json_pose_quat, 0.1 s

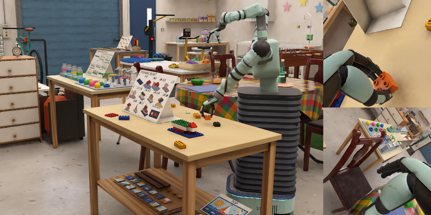R 372 -310 434, 0 0 -100, 91 -42 0, 81, tips 13 -10 103, 18 89 104, 3 90 105. L 341 472 49, 0 0 -100, -97 -23 -1, 27, tips 13 -19 104, 18 -58 105, 3 -58 105. Base. Camera 172 2652 563, 19 -96 -21, -98 -20 0
{"right": {"position": [0.372, -0.310, 0.434], "rotation": [0.001, 0.844, 0.537, -0.001], "gripper": 0.081, "thumb": [0.013, -0.010, 0.103], "index": [0.018, 0.089, 0.104], "middle": [0.003, 0.090, 0.105]}, "left": {"position": [0.341, 0.472, 0.049], "rotation": [0.003, -0.786, 0.619, -0.001], "gripper": 0.027, "thumb": [0.013, -0.019, 0.104], "index": [0.018, -0.058, 0.105], "middle": [0.003, -0.058, 0.105]}, "base": [0.000, 0.000, 0.000]}

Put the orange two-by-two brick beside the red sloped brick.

{"left": {"position": [0.357, 0.508, 0.073], "rotation": [0.002, -0.810, 0.586, -0.001], "gripper": 0.011, "thumb": [0.014, -0.038, 0.099], "index": [0.017, -0.045, 0.101], "middle": [0.003, -0.050, 0.102]}}
